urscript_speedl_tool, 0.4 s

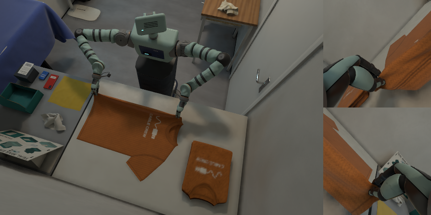R -472 1218 669, -11 92 -38, -26 -40 -88, 0, tips 13 30 104, 18 41 105, 3 40 105. L 122 1216 497, -11 92 -38, 26 40 88, 0, tips 15 -34 104, 18 -47 106, 4 -45 105. Base. Camera 1315, 1 91 42, 100 -1 0

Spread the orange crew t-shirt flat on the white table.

speedl(in_tool([0.000, -0.054, 0.020, 0.00, 0.00, 0.00]), a=5) # right
rq_move(255) # right
set_thumb([0.000, 0.000, 0.000]) # right
set_index([0.000, 0.000, 0.000]) # right
set_middle([0.000, 0.000, 0.000]) # right
speedl(in_tool([0.000, 0.056, 0.020, 0.03, 0.00, 0.00]), a=5) # left
rq_move(255) # left
set_thumb([0.000, 0.000, 0.000]) # left
set_index([0.000, 0.000, 0.000]) # left
set_middle([0.000, 0.000, 0.000]) # left
set_base([0.000, 0.000, 0.000])
